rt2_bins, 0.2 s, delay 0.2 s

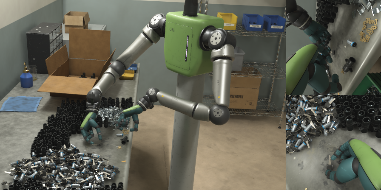R 613 8 27, -12 77 -63, 89 -20 -42, 16, tips 15 25 125, 15 69 126, 7 44 74, -10 40 66, -22 39 59. L 480 66 57, 48 41 -77, -66 76 0, 19, tips 17 -23 106, 17 -71 108, 6 -44 74, -10 -40 66, -21 -39 60. Camera 1420 1349 865, -59 -73 -36, -79 61 4

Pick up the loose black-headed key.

0 128 129 137 122 119 143 213 128 128 128 128 128 128 128 128 128 128 128 128 128 128 128 128 128 128 128 128 128 203 128 128 128 128 128 128 128 128 128 128 128 128 128 128 128
